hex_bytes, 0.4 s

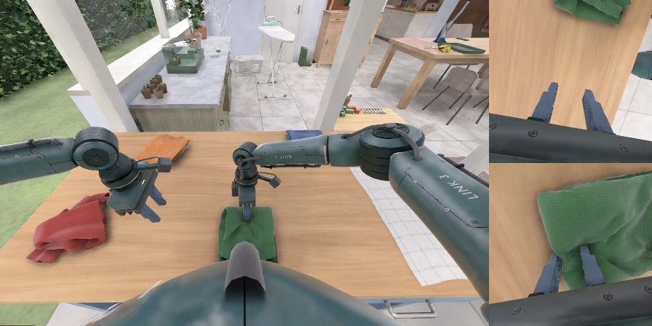R 7 530 308, 1 97 -26, 2 -26 -97, 29. L -222 409 244, 18 98 0, 1 0 -100, 38. Base. Head 0 45. Camera 1373, 0 70 71, 100 0 0

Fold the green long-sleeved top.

7FD83F806800800800DE7800800800800800800A85800800800800800
